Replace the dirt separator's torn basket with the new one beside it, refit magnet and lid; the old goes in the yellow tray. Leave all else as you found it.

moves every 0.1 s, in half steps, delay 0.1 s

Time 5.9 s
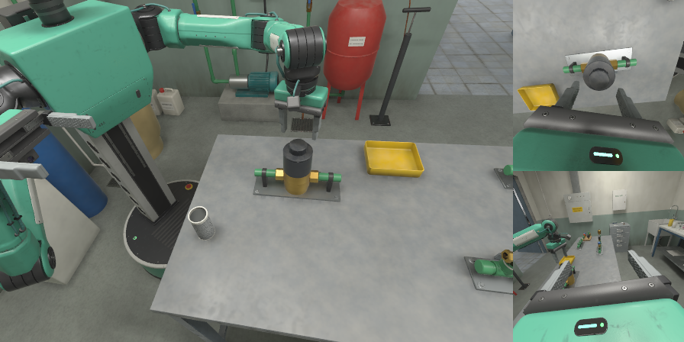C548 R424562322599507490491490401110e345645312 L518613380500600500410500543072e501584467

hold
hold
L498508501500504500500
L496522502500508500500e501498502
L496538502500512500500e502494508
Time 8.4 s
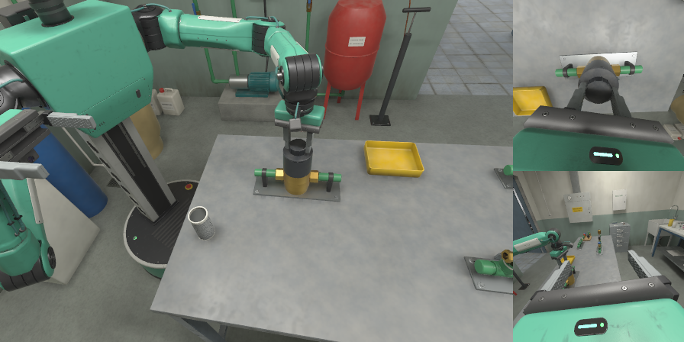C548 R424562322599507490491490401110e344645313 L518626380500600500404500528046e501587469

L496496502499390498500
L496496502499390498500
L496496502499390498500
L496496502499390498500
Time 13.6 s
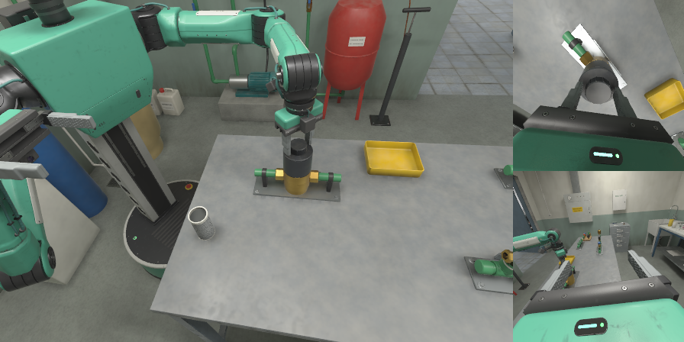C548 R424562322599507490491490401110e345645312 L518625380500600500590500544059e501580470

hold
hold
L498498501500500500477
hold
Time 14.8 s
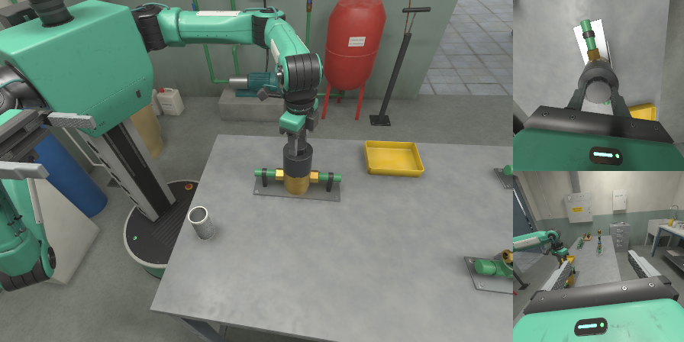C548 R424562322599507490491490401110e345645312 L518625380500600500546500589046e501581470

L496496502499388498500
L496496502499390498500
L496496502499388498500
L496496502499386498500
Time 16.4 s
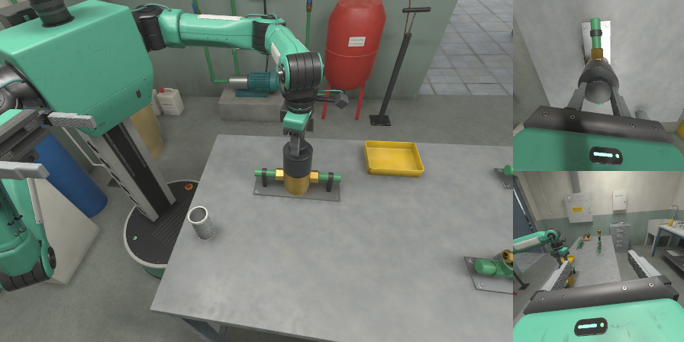C548 R424562322599507490491490401110e345645312 L518625380499600499472499404046e501585470

L496492502501388497500
L496492502502388499500
L496492502502388499500
L496492502502388499500
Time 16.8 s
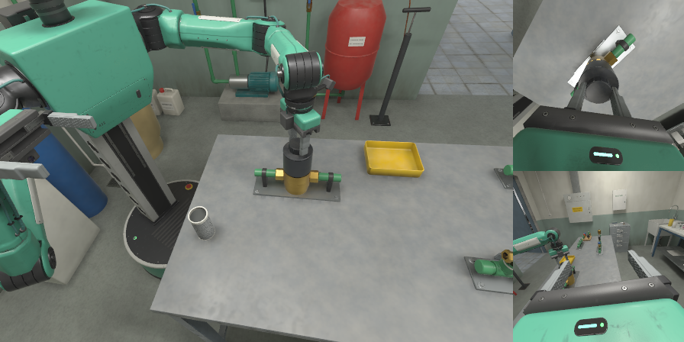C548 R424562322599507490491490401110e345645312 L518625380500600499553499415046e501587469

L496492502502390499500e498498492
L496492502500388500500
L496492502500412500500
L496492502500458500500
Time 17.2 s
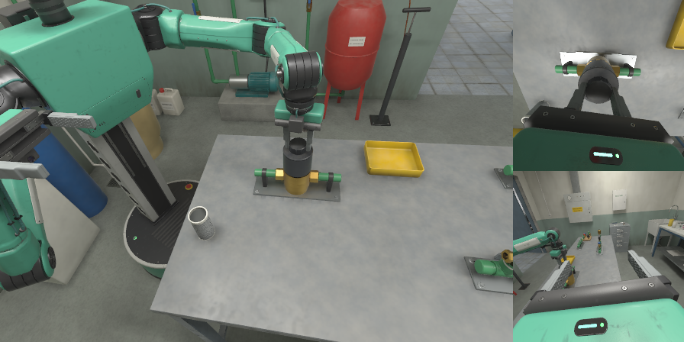C548 R424562322599507490491490401110e344645313 L518625380500600500598500480046e501587469

hold
hold
L496492502500500500513
hold
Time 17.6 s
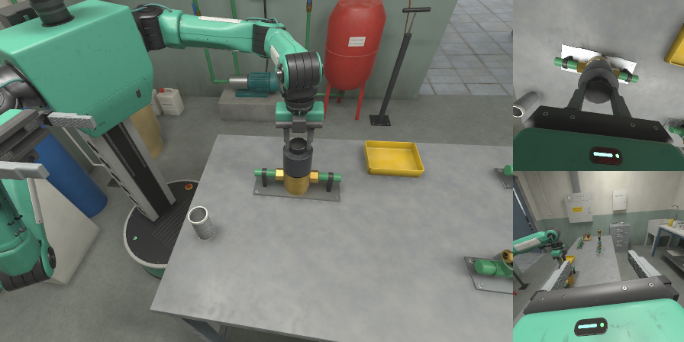C548 R424562322599507490491490401110e344645313 L518625380500600500599500490046e501588469

hold
hold
L501500502502508499500
L501500502502546499500
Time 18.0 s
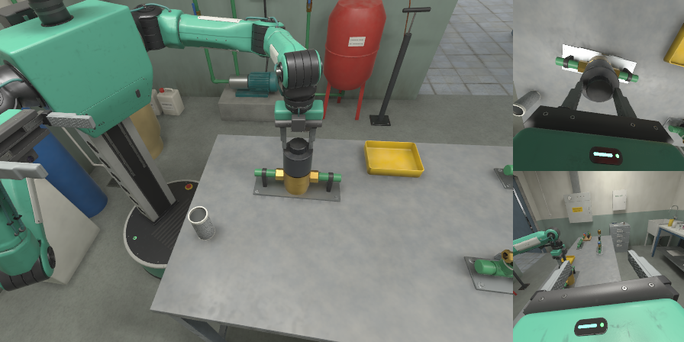C548 R424562322599507490491490401110e344645313 L518624379500600500599500489059e501588469

L499498503500588500500
L497498504500608500500
L499498503500610500500
L498500501501612502500
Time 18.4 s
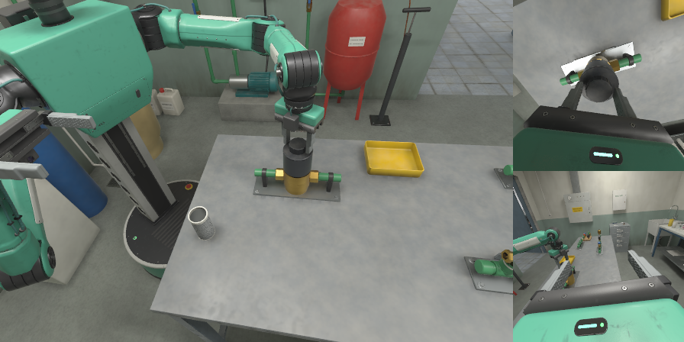C548 R424562322599507490491490401110e344645313 L518624380500600500573500432059e501586469

L498500501501612502500
L498498501500612500500
L499498503500612500500
L499498503500612500500
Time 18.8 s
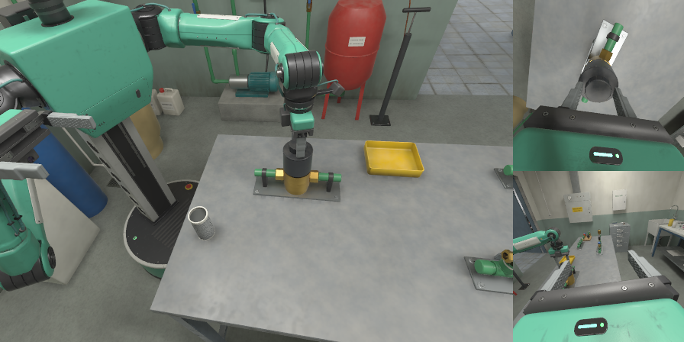C548 R424562322599507490491490401110e344645313 L518624379500600500499500400059e501585469

L499498503500612500500
L499498503500610500500
L497500504500612500500
L496500502500612500500
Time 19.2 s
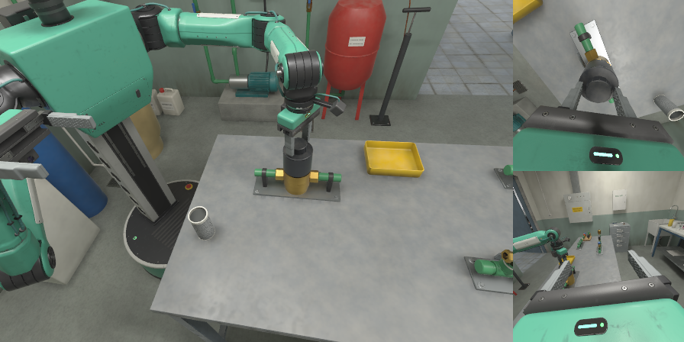C548 R424562322599507490491490401110e344645313 L518624380500600500426500433059e501583469

L498498501500612500500
L498498501500612500500
L499498503500612500500
L499498503500612500500
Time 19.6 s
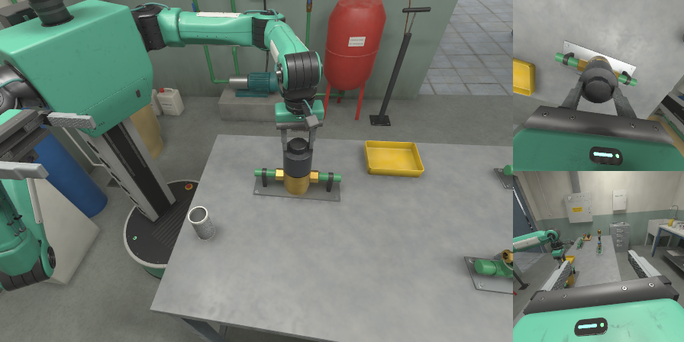C548 R424562322599507490491490401110e344645313 L518625380500600500401500510059e501582470

L499498503501612502500
L498498501501612502500
L498498501500612500500
L498500501500612500500
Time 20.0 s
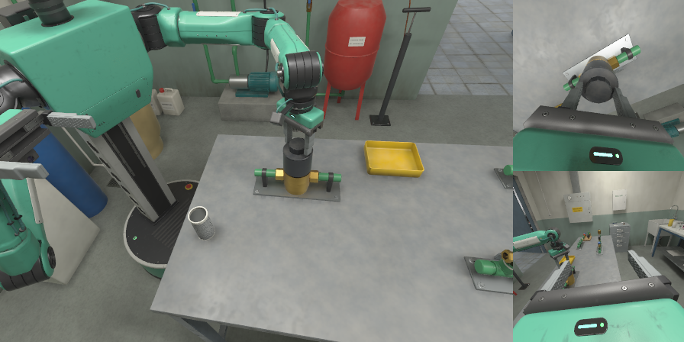C548 R424562322599507490491490401110e344645313 L518624379500600500441500580059e501581470

L499500503500612500500
L499498503500610500500
L499498503502612499500
L498498501502612499500
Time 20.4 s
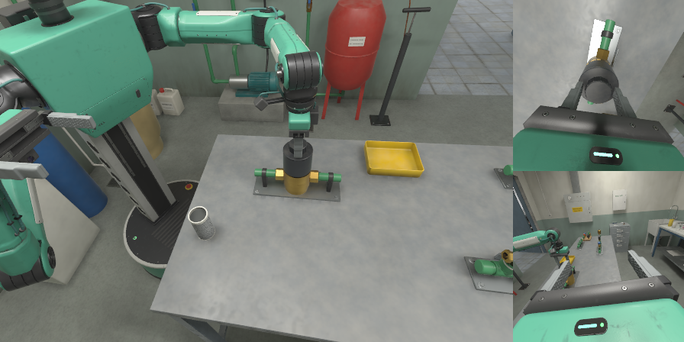C548 R424562322599507490491490401110e344645313 L518625380500600500520500598059e501581470

L498498501500610500500
L497498504501612502500
L497498504501604502500
L498498501500566500500
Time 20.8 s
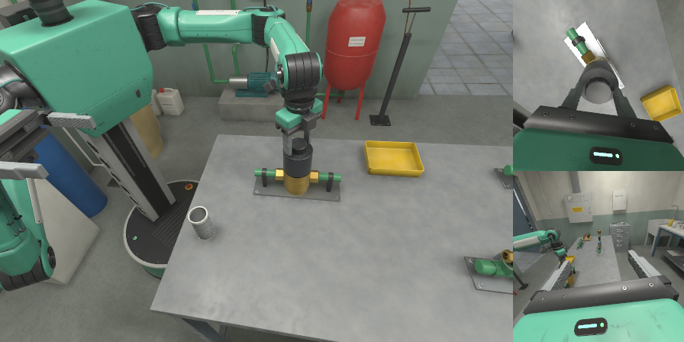C548 R424562322599507490491490401110e344645313 L518625380500600500586500552059e501580470

hold
hold
L499498503500500500477
hold
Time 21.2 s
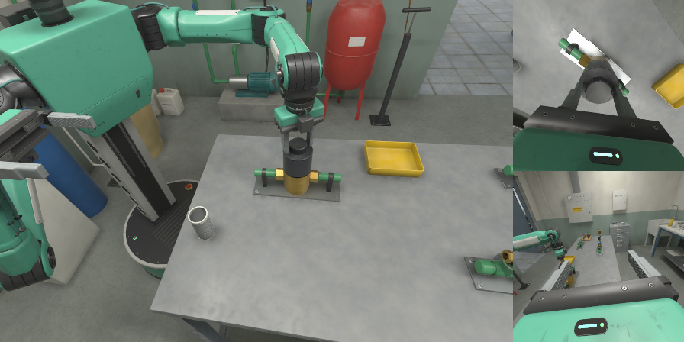C548 R424562322599507490491490401110e344645313 L518625379500600500594500534057e501580470

hold
hold
L496498502500492500500
L496498502500454500500
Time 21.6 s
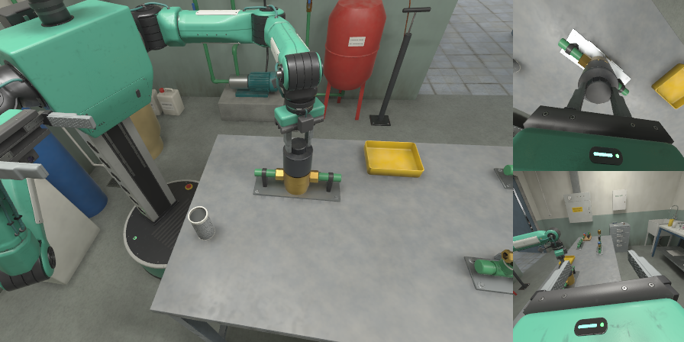C548 R424562322599507490491490401110e344645313 L518625380500600500594500535046e501580470

L496498502500412500500
L498496501499392498500
L498496501499390498500
L498496501499388498500
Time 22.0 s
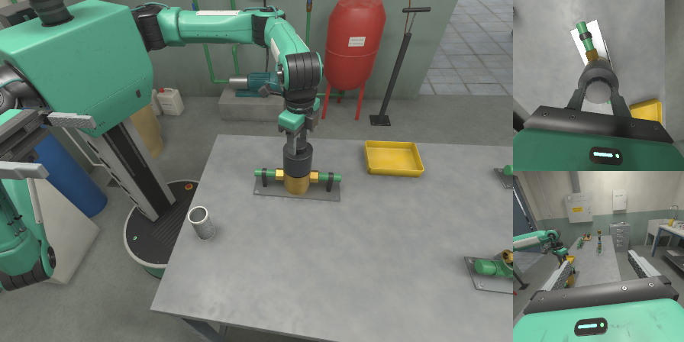C548 R424562322599507490491490401110e344645313 L518625380500600500555500584046e501580470

L498496501499388498500
L498496501499390498500
L498496501499388498500
L498496501499388498500
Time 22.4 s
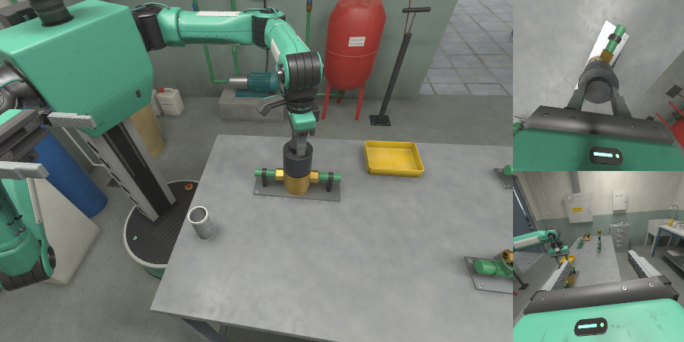C548 R424562322599507490491490401110e344645313 L518625380499600500475500597046e501581470

L496496502499388498500
L496494502499388498500
L496494502499388498500
L496494502499388498500
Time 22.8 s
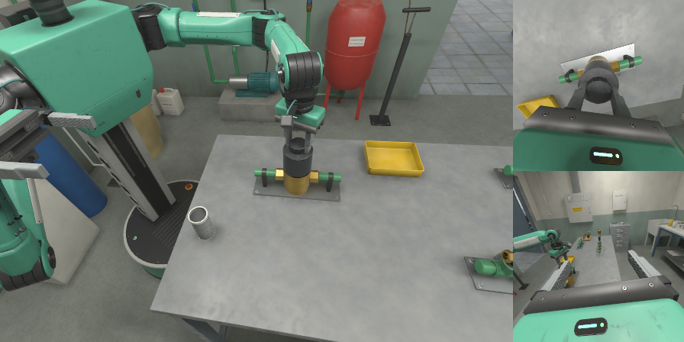C548 R424562322599507490491490401110e344645313 L518625380499600500411499546046e501582470

L496494502499388498500
L496494502499390498500
L496494502501390497500
L496494502501388497500
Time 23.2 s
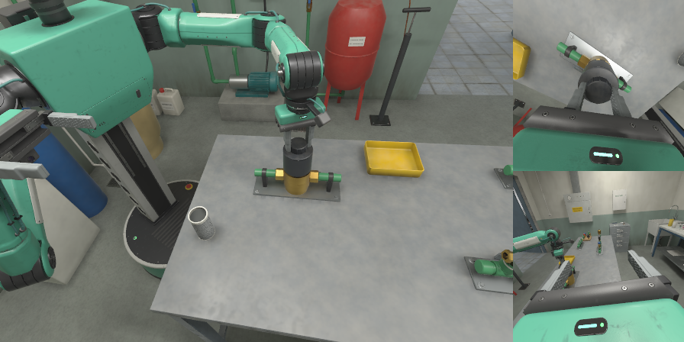C548 R424562322599507490491490401110e344645313 L518624380499600500406499466046e501583470

L496494502501388497500
L496494502501388497500
L496494502501390497500
L496492502501390497500
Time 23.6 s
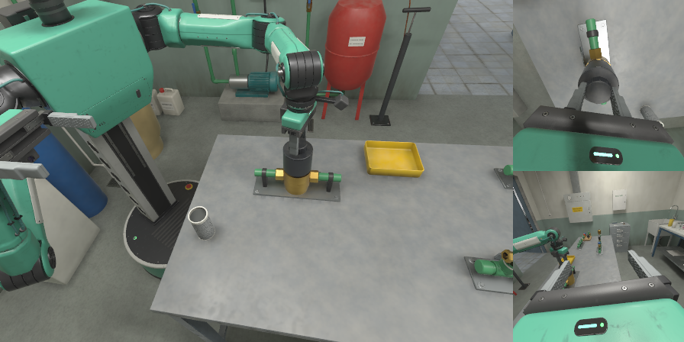C548 R424562322599507490491490401110e344645313 L518624380499600500463499407046e501584470

L496492502501388497500
L496492502501390497500
L496492502502388499500
L496492502500388500500
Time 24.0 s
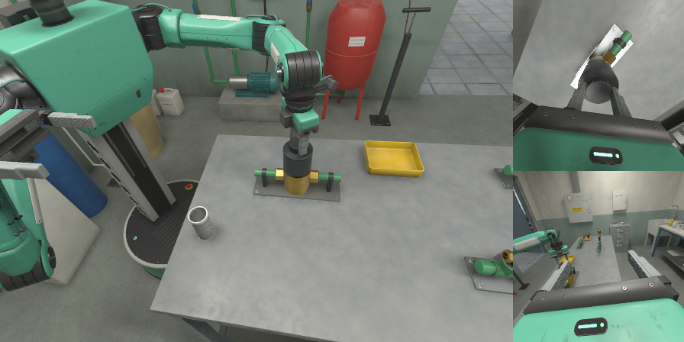C548 R424562322599507490491490401110e344645313 L518624380500600500543500410046e501586469

L496492502500388500500
L496492502500388500500e499498494
L496492502500396500500
L496492502500436500500
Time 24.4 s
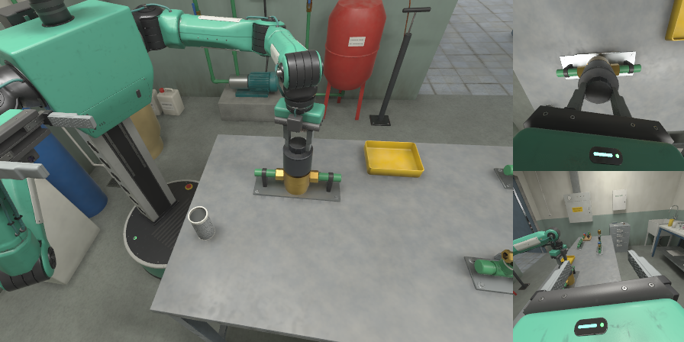C548 R424562322599507490491490401110e344645313 L518624380500600500596500470046e501587469

L496492502500476500500
hold
hold
L496492502500500500513
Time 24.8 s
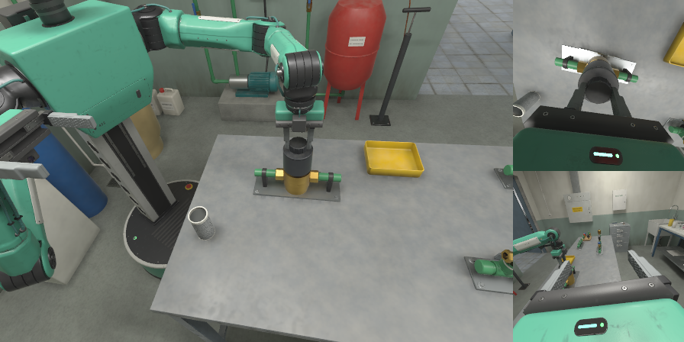C548 R424562322599507490491490401110e345645312 L518624380500600500599500490046e501587469

hold
hold
hold
L501502502500508500500
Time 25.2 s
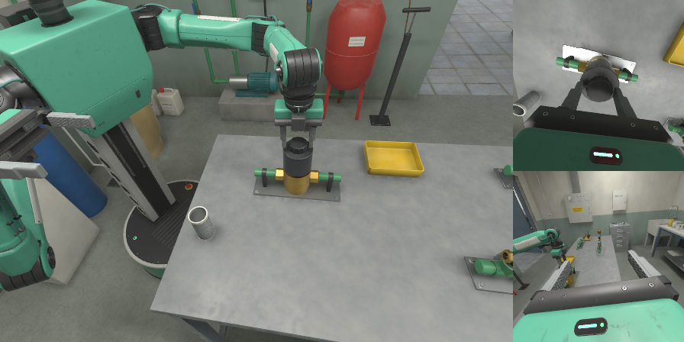C548 R424562322599507490491490401110e344645313 L517623380500600500599500490059e501587469

L501500502500546500500
L499498503500586500500
L497498504500604500500
L496498502500610500500
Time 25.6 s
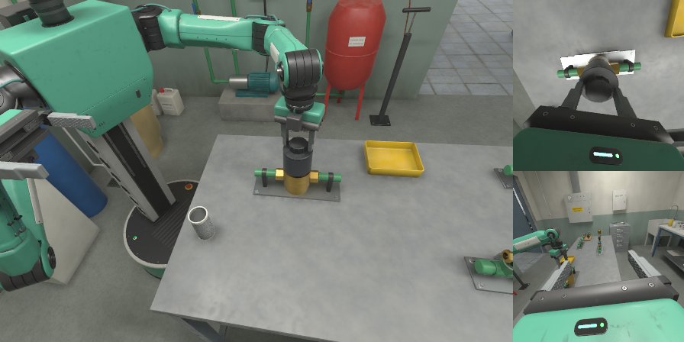C548 R424562322599507490491490401110e345645313 L518623380500600500586500449059e501586469

L498498501500610500500
L501498502500610500500
L499500503500608500500
L499500503500610500500
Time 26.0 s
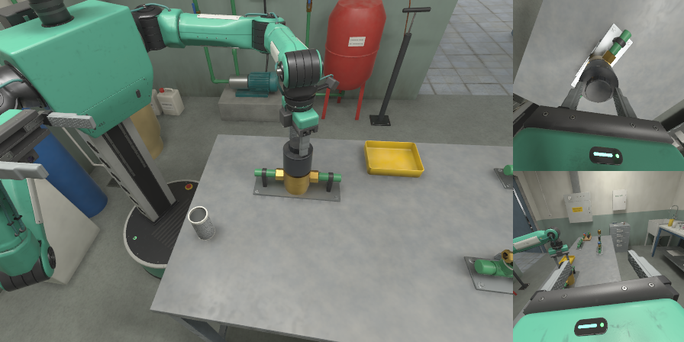C548 R424562322599507490491490401110e345645313 L518623379500600500522500402059e501585469

L499498503500610500500
L498498501500608500500
L496498502500610500500
L498498501500610500500
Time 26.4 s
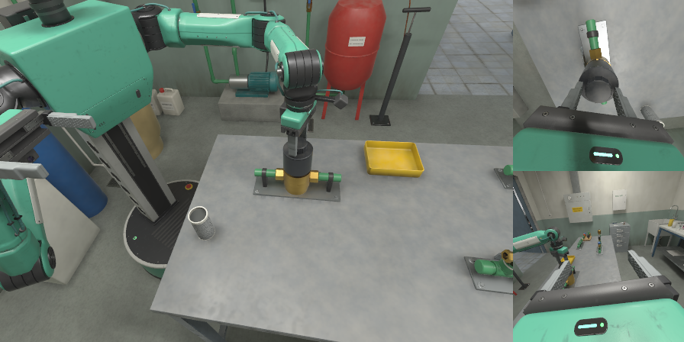C548 R424562322599507490491490401110e345645312 L518624379500600500444500417059e501583470

L499498503500610500500
L499500503500610500500
L499500503500608500500
L498498501500610500500
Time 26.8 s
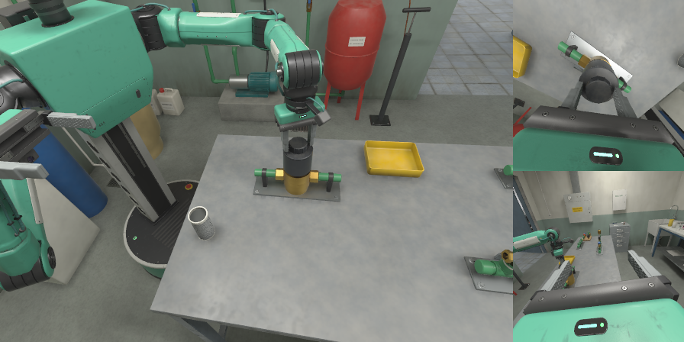C548 R424562322599507490491490401110e345645312 L518624380500600500401500484059e501582470

L498498501500610500500
L496498502502610499500
L497500504502610499500
L498500501501600502500
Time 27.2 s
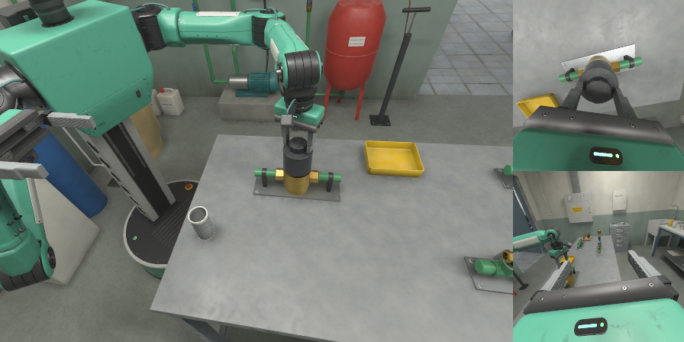C548 R424562322599507490491490401110e345645312 L518624380501600500421500561059e501581470

L499498503501562502500
L498498501500524500500
hold
L499498503500500500477
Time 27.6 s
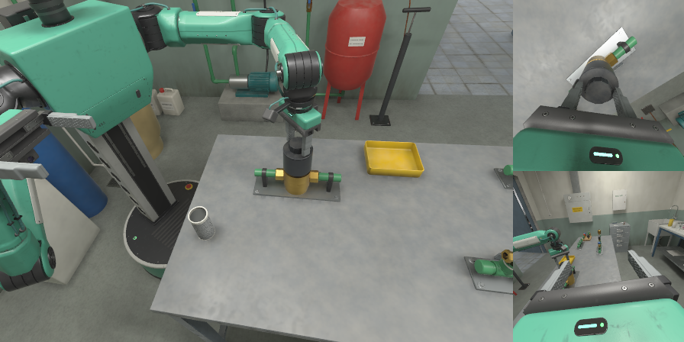C548 R424562322599507490491490401110e345645312 L518624379500600500450500587059e501581470

hold
hold
hold
L498496501500496500500
L498494501500484500500
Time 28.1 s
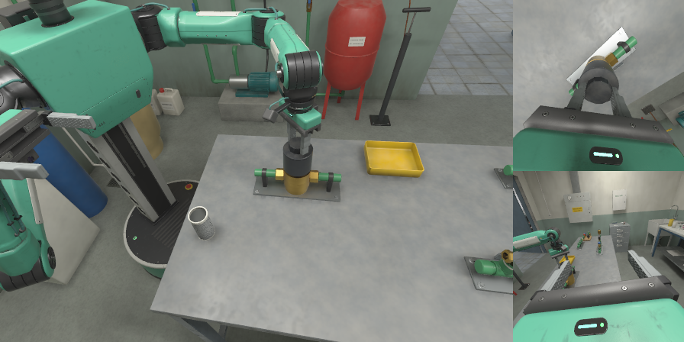C548 R424562322599507490491490401110e344645312 L518624379500600500450500587046e501581470

L498490501500466500500
L499488503499436498500
L499488503499408498500
L497488504499396498500
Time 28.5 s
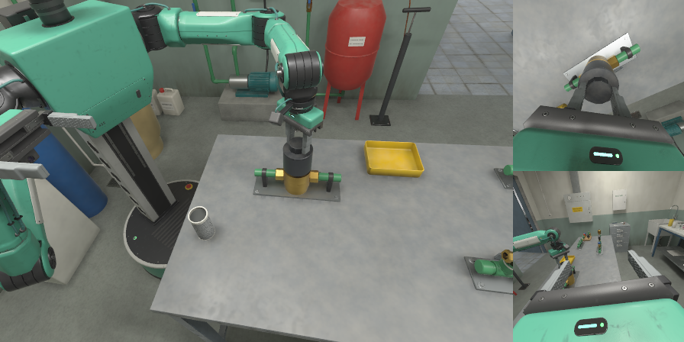C548 R424562322599507490491490401110e345645312 L518624379500600500429500570046e501581470

L497488504499394498500
L496488502499396498500
L496486502498396496500
L496486502498394496500
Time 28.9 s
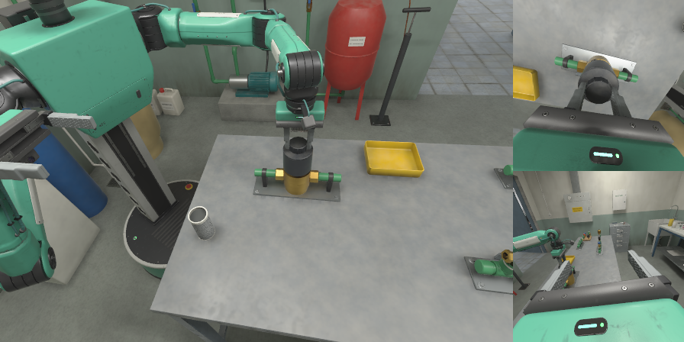C548 R424562322599507490491490401110e345645312 L518624379499600500400499500046e501582470

L496486502499394498500
L496486502499394498500
L496486502501394497500
L496486502501394497500
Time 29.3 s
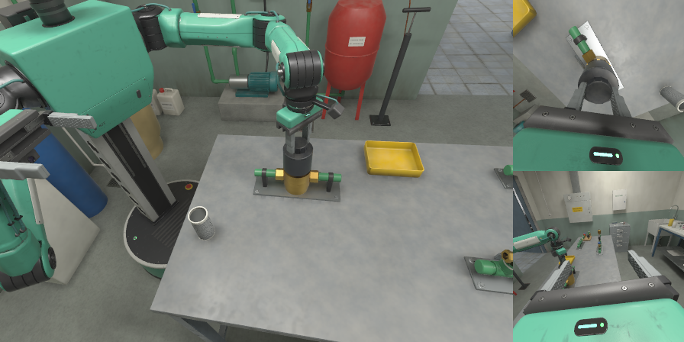C548 R424562322599507490491490401110e345645312 L518624379499600500430499429046e501583470

L496486502501394497500
L496484502501394497500
L496484502499394498500
L496484502499394498500
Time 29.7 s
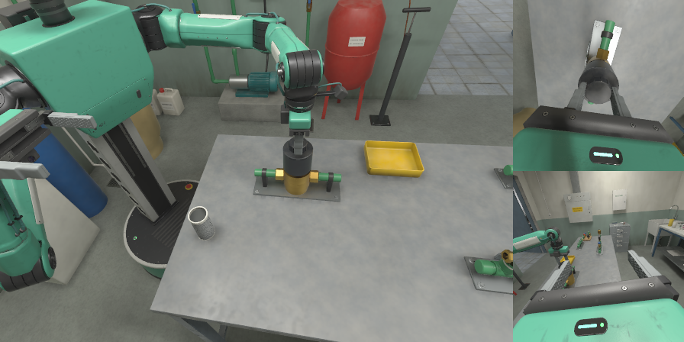C548 R424562322599507490491490401110e345645312 L518624380500600500500500400046e501584470

L496484502499394498500
L496484502499394498500
L496484502499396498500
L496484502499394498500
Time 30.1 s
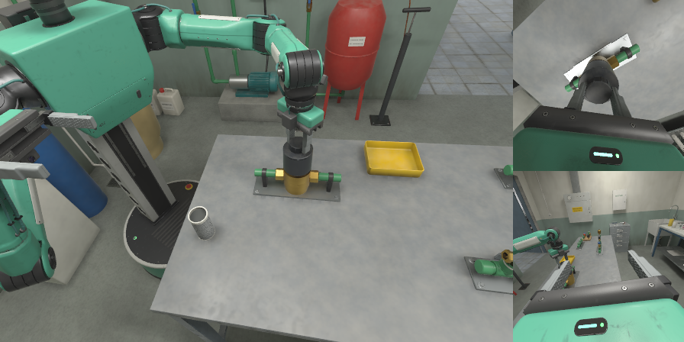C548 R424562322599507490491490401110e345645312 L518624380500600500571500430046e501586469

L496486502499402498500
L499502503501438502500
L501504502501478502500
hold
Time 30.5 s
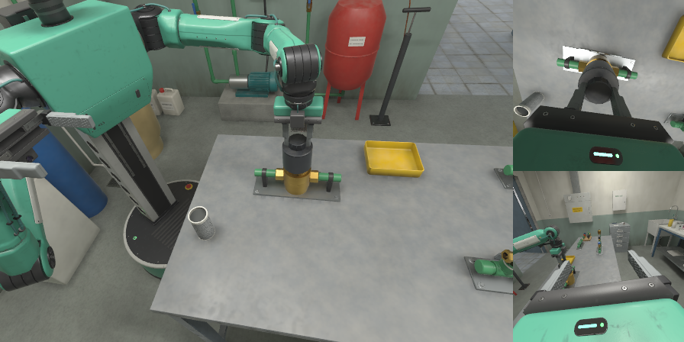C548 R424562322599507490491490401110e344645313 L518621380500600500599500488046e501586469

hold
hold
hold
R506504508501500502460 L499486503
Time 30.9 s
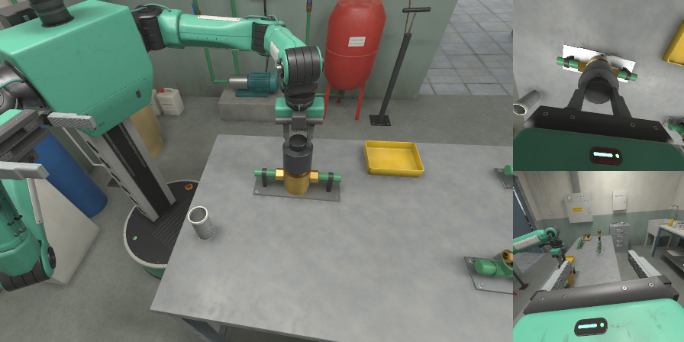C548 R424562322599507490491490401110e345645313 L518622380500600500599500489046e501586469

R519512515502498508460 L499470503
R537524528503496514460 L503446505500508500500
R554534537503494519468 L508432511500518500500e503448501
R567544548505492522500e527494499 L520438525500524500500e503440514
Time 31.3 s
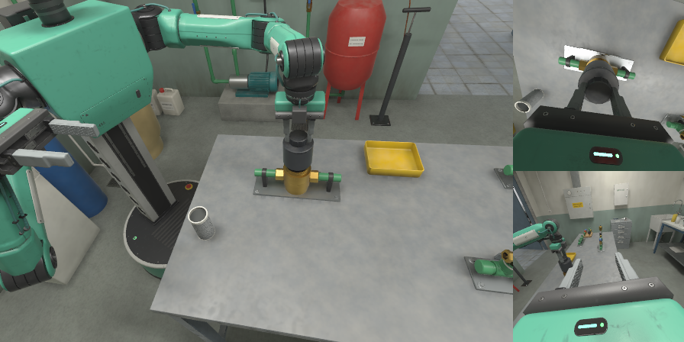C548 R429565325599513491493491401056e347644312 L518616380500600500599500487046e501583468

R573550552504492525500e558490510 L537456539500524500500e503448528
R578552556504492525500 L556478558500524500500e505462543
R582554556504492525500 L571496573500524500500
R579552555503494523500 L577504579500526500500
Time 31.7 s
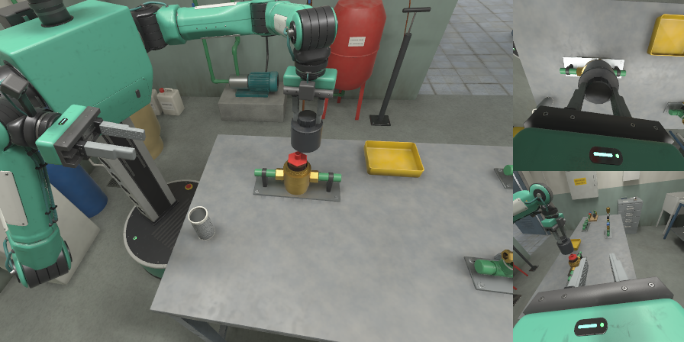C548 R444576335596530498500494400042e359642314 L526607388500600500595500469046e502572475

R576552552502494521500 L574510578500526500500
R573550552501494520500 L571522573502528499500
R573550552502496517500 L564540565502530499500
R575552551502496517500e554502537 L550566550500530500500
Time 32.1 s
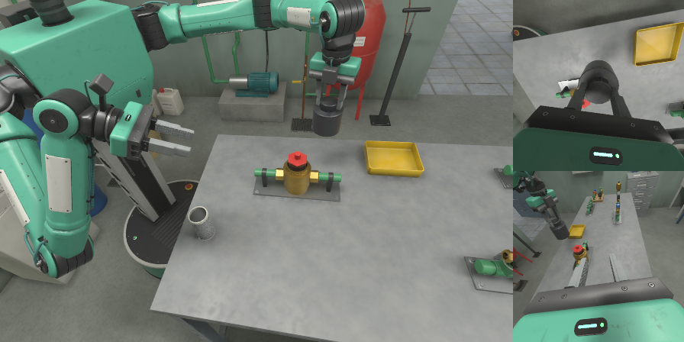C548 R462588347589545503505496400042e371640319 L542610404500600500587500451046e503573486

R577552550501496515500e554502541 L534586538499530498500
R575552551500496513500 L518600520499530498500
R572550550502498512500 L504600507500526500500
R574550549501498511500 L496596500500524500500
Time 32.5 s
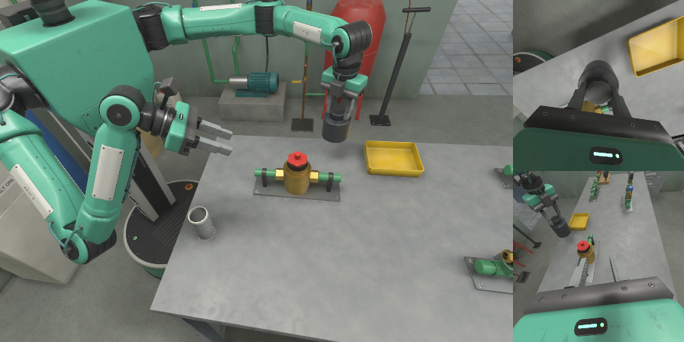C548 R479600358583555506509498400042e382640327 L551628413500600500574500433046e503581492

R574550549500498509500 L496580497499520498500
R575550551501498506500e539500547 L497558499500512500500
R571548548501498506500e537500548 L496536500500506500500
R563544541 L496520500
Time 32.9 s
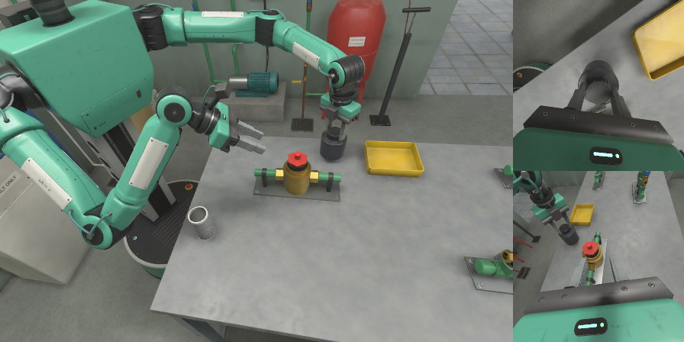C548 R496611370578562508510499401042e391640336 L551646413500600500563500423046e502589492

R553536535501500502500 L496510500500500500526
R537524523e518486508
R524514515500500500500e512478489 L497498499
R513508507e508484489
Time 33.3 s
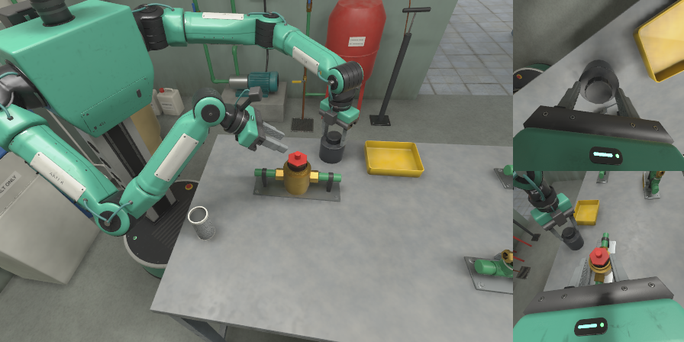C548 R509620378577564508511500401042e397638342 L551650413500600500563500422072e502590492

R506504506
hold
hold
hold
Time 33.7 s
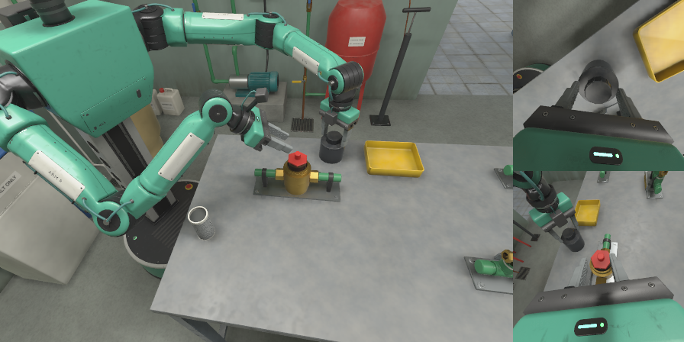C548 R511622379577564508511500401042e398636341 L551650413500600500563500422072e502590491

hold
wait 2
R495496498 L494496497
hold
R495496498 L496496497
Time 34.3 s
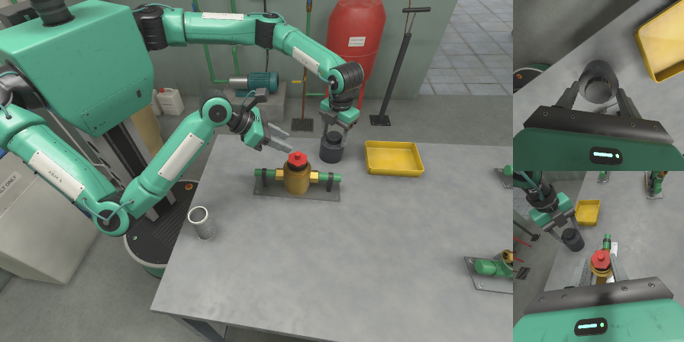C548 R511621379577564508511500401042e398636341 L551650413500600500563500422072e502590491

hold
hold
R504508500
R513518500
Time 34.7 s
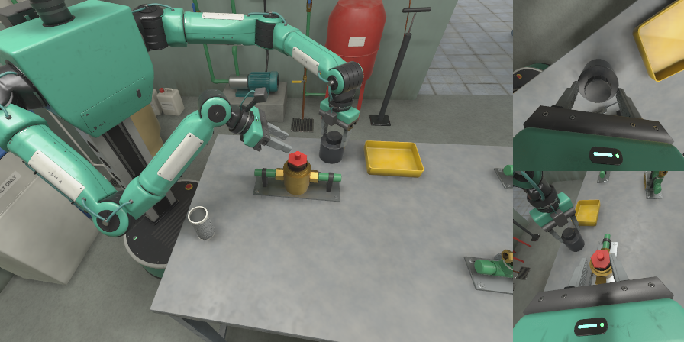C548 R511621379577564508511500401042e398636341 L551650413500600500563500422072e502590491

R525532500
R532540501
R528536501
R519524501
